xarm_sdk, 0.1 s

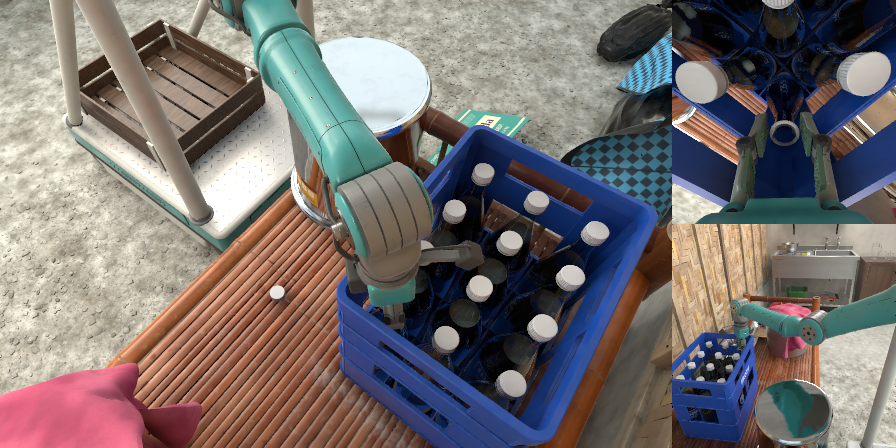R 995 -357 294, 8 8 -99, 70 -71 0, 38. Camera 1089 -578 867, -34 41 -85, 79 62 -2
arm.set_servo_cartesian([995.1, -357.4, 294.0, -179.9, -6.4, 44.8])
arm.set_gripper_position(337)

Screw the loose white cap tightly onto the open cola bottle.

arm.set_servo_cartesian([994.7, -357.6, 296.3, -179.9, -6.4, 44.8])
